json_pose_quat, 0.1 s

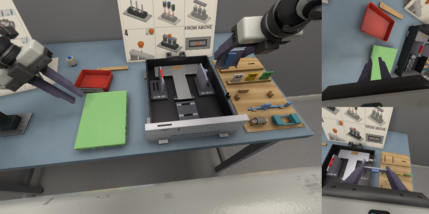R 516 -271 160, 57 0 -82, 1 -100 0, 79. L 454 241 84, 1 -43 -90, 35 -85 40, 24. Base. Head -6 56. Camera 141 -7 446, 56 -5 -83, -10 -100 0
{"right": {"position": [0.516, -0.271, 0.160], "rotation": [0.001, 0.954, 0.005, 0.301], "gripper": 0.079}, "left": {"position": [0.454, 0.241, 0.084], "rotation": [0.215, 0.960, 0.176, -0.035], "gripper": 0.024}, "base": [0.000, 0.000, 0.000], "head": [-0.098, 0.978]}

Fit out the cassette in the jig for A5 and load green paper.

{"right": {"position": [0.490, -0.224, 0.159], "rotation": [-0.001, 0.954, 0.006, 0.298], "gripper": 0.069}}
